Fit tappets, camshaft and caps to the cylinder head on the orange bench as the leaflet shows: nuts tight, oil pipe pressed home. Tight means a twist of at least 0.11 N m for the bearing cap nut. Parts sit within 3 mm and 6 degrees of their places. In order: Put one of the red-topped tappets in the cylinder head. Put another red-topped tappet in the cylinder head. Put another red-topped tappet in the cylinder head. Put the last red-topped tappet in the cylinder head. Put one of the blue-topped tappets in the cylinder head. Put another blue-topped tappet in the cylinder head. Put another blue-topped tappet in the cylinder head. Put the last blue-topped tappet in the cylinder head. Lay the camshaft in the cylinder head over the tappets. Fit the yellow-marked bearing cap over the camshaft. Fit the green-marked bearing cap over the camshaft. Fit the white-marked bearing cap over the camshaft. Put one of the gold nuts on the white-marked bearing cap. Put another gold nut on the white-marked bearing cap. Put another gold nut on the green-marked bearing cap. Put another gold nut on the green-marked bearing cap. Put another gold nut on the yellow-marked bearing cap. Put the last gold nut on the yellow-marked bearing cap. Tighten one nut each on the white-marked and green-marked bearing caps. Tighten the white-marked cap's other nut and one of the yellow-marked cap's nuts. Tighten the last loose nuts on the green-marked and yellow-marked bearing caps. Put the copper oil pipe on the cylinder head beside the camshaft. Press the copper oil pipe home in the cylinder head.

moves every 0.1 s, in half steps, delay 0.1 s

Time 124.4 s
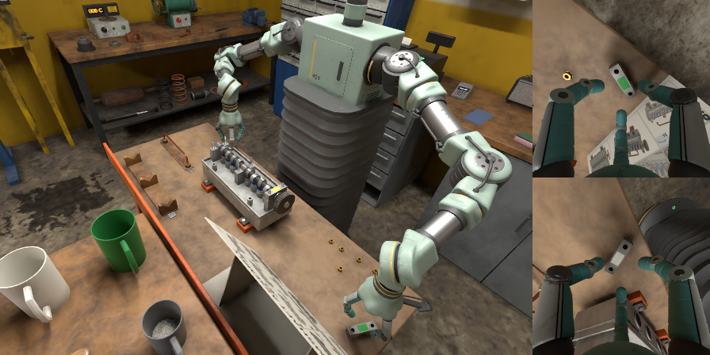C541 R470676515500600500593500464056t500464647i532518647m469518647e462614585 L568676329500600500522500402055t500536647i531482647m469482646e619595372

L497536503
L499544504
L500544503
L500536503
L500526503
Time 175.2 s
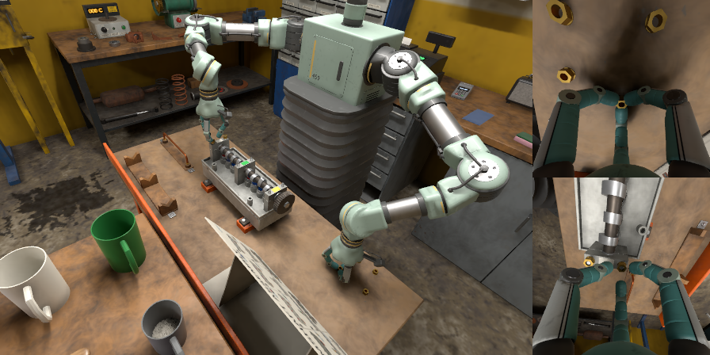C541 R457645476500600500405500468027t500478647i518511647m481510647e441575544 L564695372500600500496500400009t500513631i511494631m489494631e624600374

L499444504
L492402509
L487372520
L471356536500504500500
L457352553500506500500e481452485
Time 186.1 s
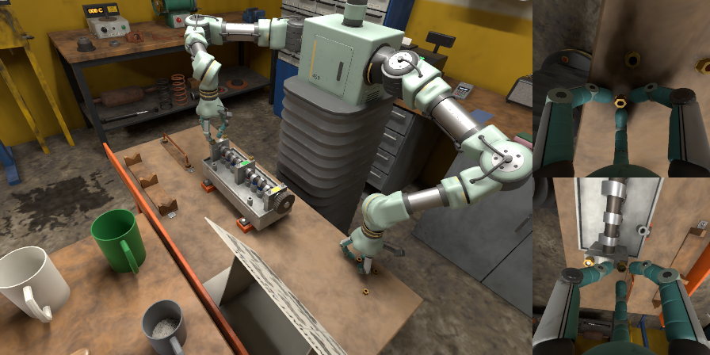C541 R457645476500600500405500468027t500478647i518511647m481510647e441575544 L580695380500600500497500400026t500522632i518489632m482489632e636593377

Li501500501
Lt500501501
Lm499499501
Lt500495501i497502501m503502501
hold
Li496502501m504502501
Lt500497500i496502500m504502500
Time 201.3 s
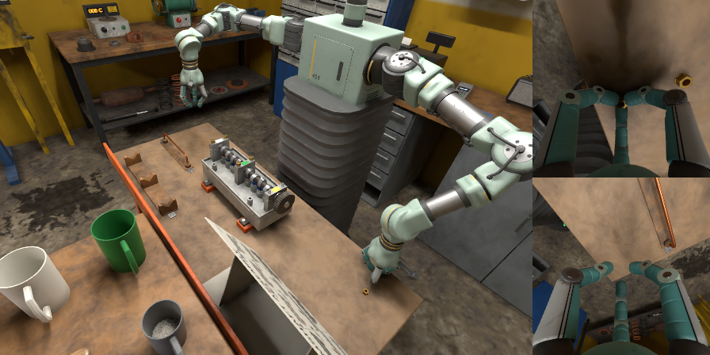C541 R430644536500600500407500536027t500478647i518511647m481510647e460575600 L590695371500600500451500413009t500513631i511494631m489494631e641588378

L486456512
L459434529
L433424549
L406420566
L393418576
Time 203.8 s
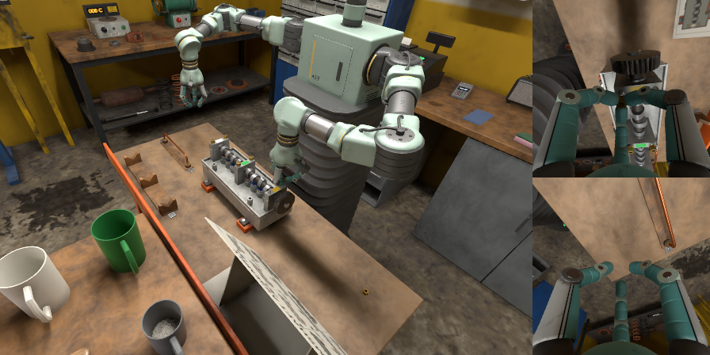C541 R430644536500600500407500536027t500478647i518511647m481510647e460575600 L519649420500600500451500413009t500513631i511494631m489494631e570584373

L503514500
L503516500
L503514500
L503512500
L503512500
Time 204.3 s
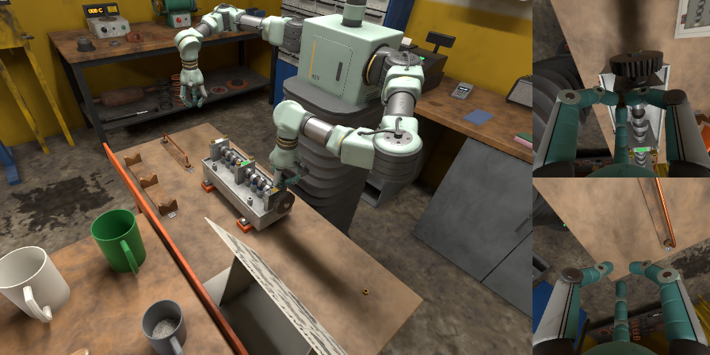C541 R430644536500600500407500536027t500478647i518511647m481510647e460575600 L519652420500600500451500413009t500513631i511494631m489494631e570586373

L503508500
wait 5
L504498498
hold
hold
Lt500497498i494504496m506504496
Lt500501500i499500500m501500500
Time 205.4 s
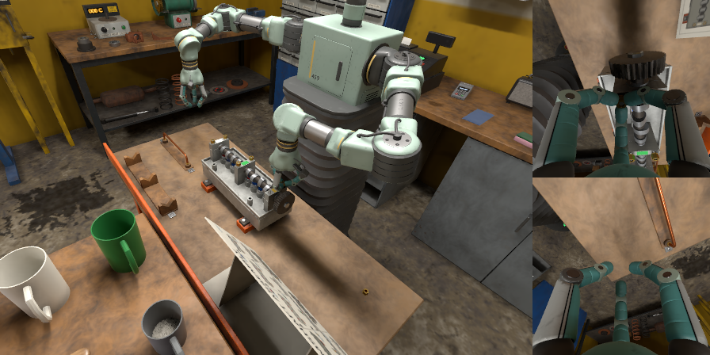C541 R430644537500600500407500536027t500478647i518511647m481510647e460575600 L519653420500600500451500413010t500514631i511493632m489494632e571587373

Lt500502500i501499500m499499500
Lt500503500i503499500m498499500
Lt500503500i503498500m497498500
hold
L503498500
Lt500501500i502499500m499499500
Lt500501501m499499501
Lt500502501i502500501m498499501
Li501500501
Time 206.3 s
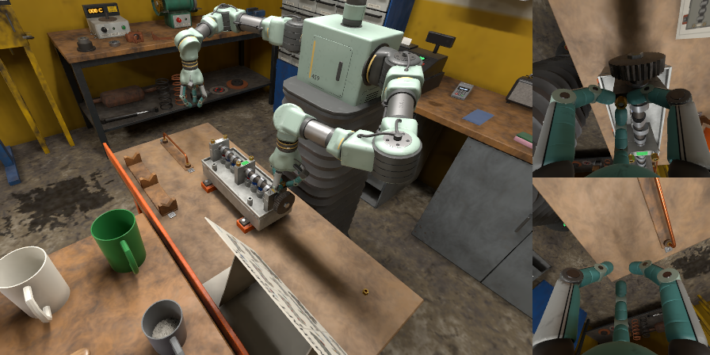C541 R430644536500600500407500536027t500478647i518511647m481510647e460575600 L519653420500600500451500413021t500519632i516491632m484491632e571587373

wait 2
L504476498t500503500i503498500m497498500
L508454493
L528438471m498499500
L552444445502498501500
L578476419502496501500
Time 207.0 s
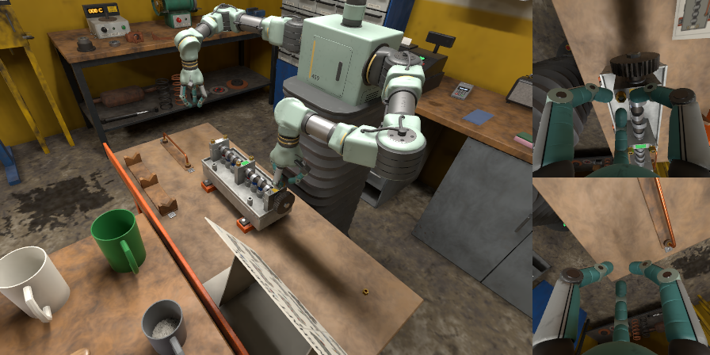C541 R430644537500600500407500536027t500478647i518511647m481510647e460575600 L521647418500600500451500413027t500522632i519489632m481489633e576581371

L592514402502494501500
L600544395500492500500
L600556391498492499500
L599558392498492499500
L598558394498494499500
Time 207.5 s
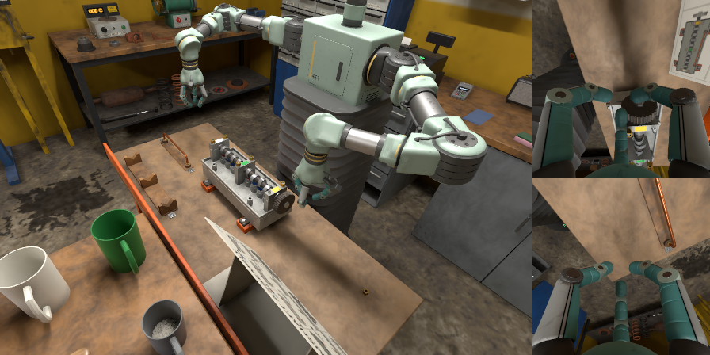C541 R431644536500600500407500536027t500478647i518511647m481510647e460575600 L539651397500600500455500411027t500522632i519489633m481489633e606582368

L598558394500494500500
L600558395500494500500e606502521
L599558392500492500500e592500523
L600558395e579496523
L597562396497494500500
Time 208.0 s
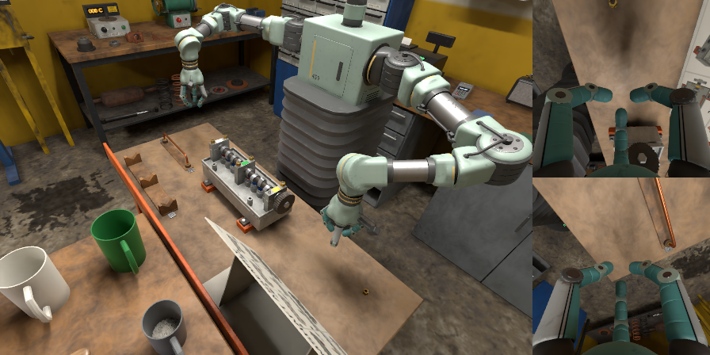C541 R430644536500600500407500536027t500478647i518511647m481510647e460575600 L560664374500600501459501409027t500522632i519489633m481489633e629583372

L593564400497494500500
L580572413497494500500
L565576432500494500500
L542572457
L522558479
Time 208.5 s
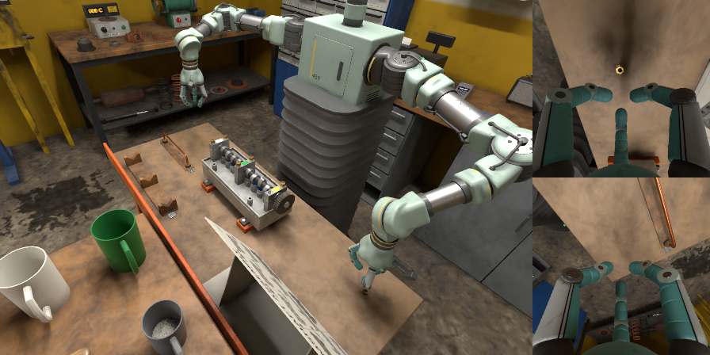C541 R431644536500600500407500536027t500478647i518511647m481510647e460575600 L577679355500600501463501407028t500522632i519489633m481489633e635586375

L508536493
hold
hold
hold
hold
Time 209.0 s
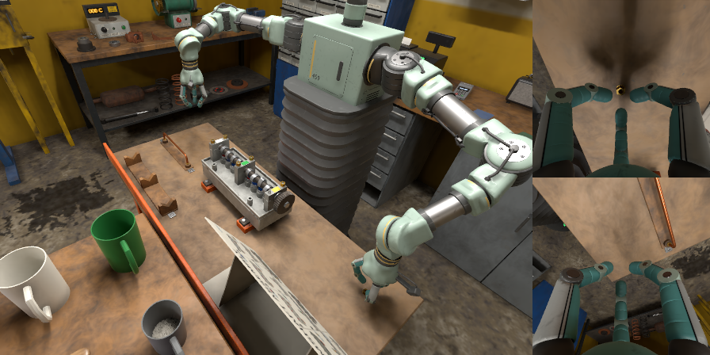C541 R430644536500600500407500536027t500478647i518511647m481510647e460575600 L579686353500600500464500407028t500522632i519489633m481489633e634588375

hold
hold
L500496503
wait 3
L500506503500518500500
L499514504500538500500
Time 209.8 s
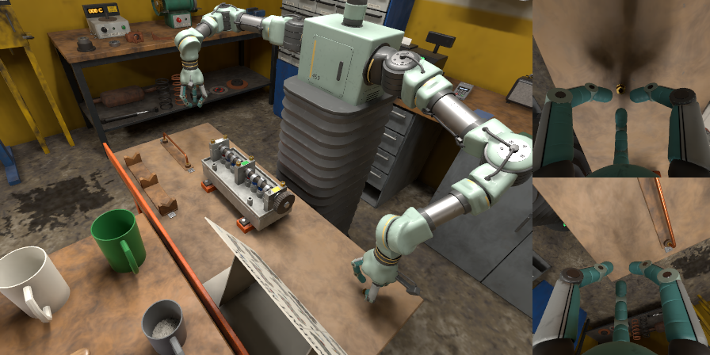C541 R430644536500600500407500536027t500478647i518511647m481510647e460575600 L578686354500600500462500407028t500522632i519489633m481489633e634588375

L501528506500552500500
L501538506499554502500
L502542504499538502500
L500538503
L502524501
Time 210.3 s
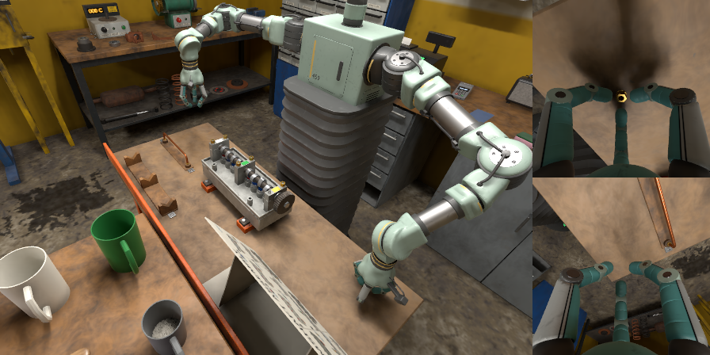C541 R430644536500600500407500536027t500478647i518511647m481510647e460575600 L578693354500600500435500424028t500522632i519489633m481489633e631591374

hold
L502502501
Lt500500501
hold
Li500500501
Lt500495501i496502501m504502501
hold
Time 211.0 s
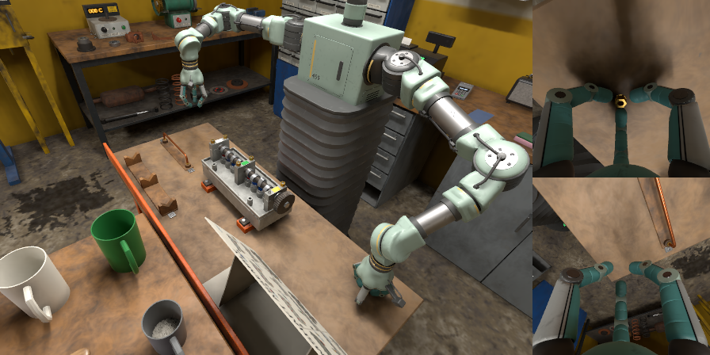C541 R430644536500600500407500536027t500478647i518511647m481510647e460575600 L578695354499600500435499424025t500520632i518489632m482489632e630592374

Lt500496500
Lt500496500i496502500m504503500
Li496502500m504503500
Lt500497500i496502500m504502500
Lt500497500i496502500m504502500
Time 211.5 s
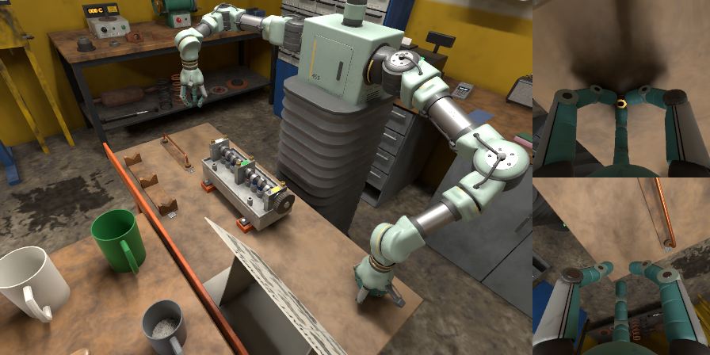C541 R430644536500600500407500536027t500478647i518511647m481510647e460575600 L578695354499600500435499424012t500514632i513493632m488493632e630592374

Lt500500499i499501499m501501499
Lt500496497i494504495m506503495
Lt500493495i489506492m511506492
Lt500492495i488507492m512506492
hold
hold
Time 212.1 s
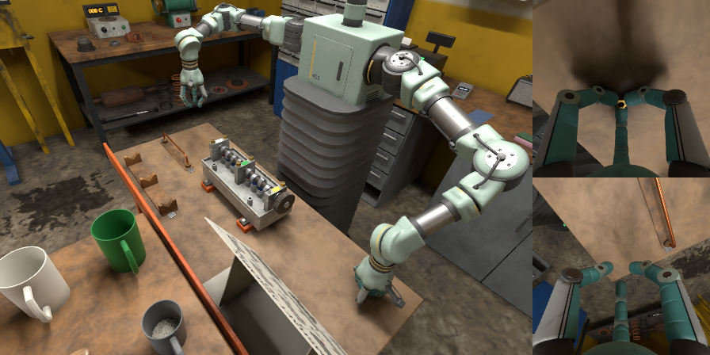C541 R430644536500600500407500536027t500478647i518511647m481510647e460575600 L578695354500600500435499424009t500513631i511494631m489494631e630592374

L500478503i489506492
L500452503
L492414507
L485388516500498500500
L465372531500494500500e514452498
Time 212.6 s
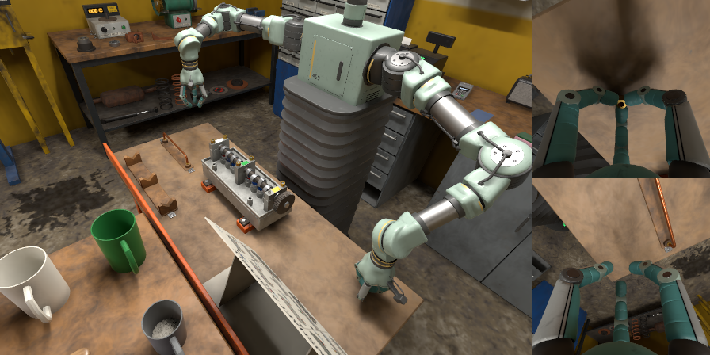C541 R430644536500600500407500536027t500478647i518511647m481510647e460575600 L577686355499600500435499424009t500513631i511494631m490494631e634587375

L448370545501492498500
L428382560501488498500
L414398572501486498500
L402418583500484500500
L395432590500484500500
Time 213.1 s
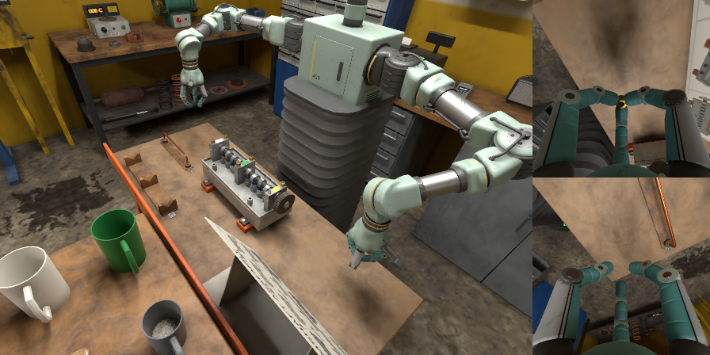C541 R430644536500600500407500536027t500478647i518511647m481510647e460575600 L564662366500600500441500419009t500513631i511494631m490494631e629581372

L389444593500484500500
L388450595500482500500
L387454596500482500500
L387454596500482500500
L385456595500482500500e353490498
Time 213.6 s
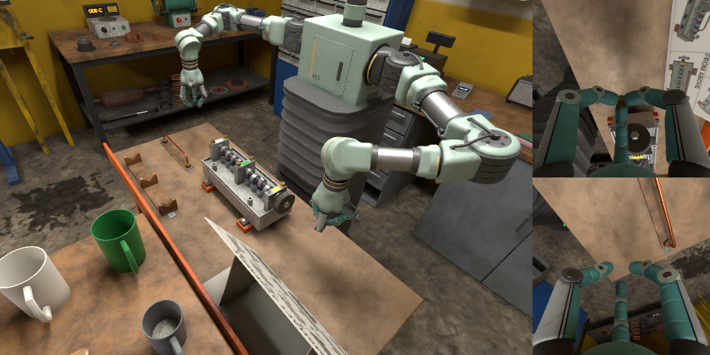C541 R430644536500600500407500536027t500478647i518511647m481510647e460575600 L541651385500600499452499412009t500513631i511494631m490494631e605581368

L387458596502482501500
L388464595502482501500
L392472593502484501500
L405492580500486500500
L425512565500488500500
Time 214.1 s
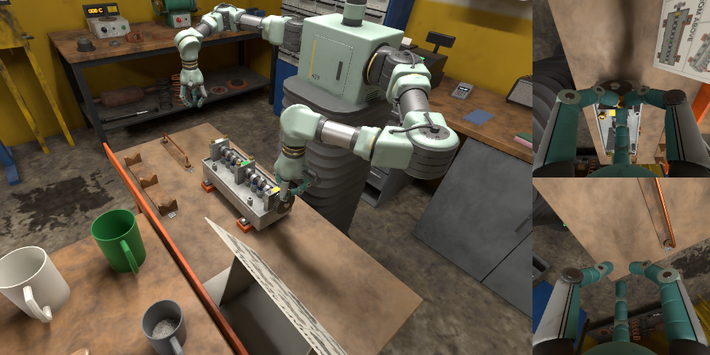C541 R430644536500600500407500536027t500478647i518511647m481510647e460575600 L516643405500600500463500407009t500513631i511494631m490494631e575580371

L456528539
L482532519
L499524504
hold
L503504500500500503500
